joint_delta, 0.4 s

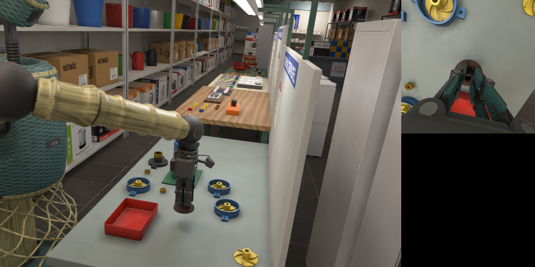R joints 115 27 61 100 111 71 55, 743 -31 836, -1 0 -100, 15 -99 0, 19. Torso joints 479. Base. Camera 1057 -873 1359, -30 90 -32, 94 33 7

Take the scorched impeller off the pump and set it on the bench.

R471499477502468464506489 B500500500
